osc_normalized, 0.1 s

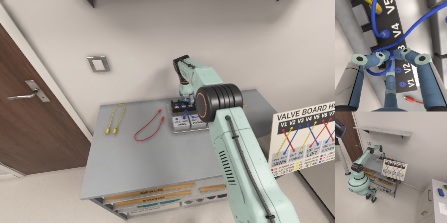R 673 4 929, 3 -25 -97, -69 69 -20, 6, tips 0 -11 145, 12 5 145, -9 4 144. Base. Camera 50 202 1523, 67 -7 -73, -10 -99 0

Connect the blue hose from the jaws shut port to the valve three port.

[0.000, 0.000, 0.000, 0.000, 0.000, 0.000, 0.92, 0.000, -0.048, 0.030, 0.049, 0.025, 0.042, -0.052, 0.028, 0.045, 0.000, 0.000, 0.000]
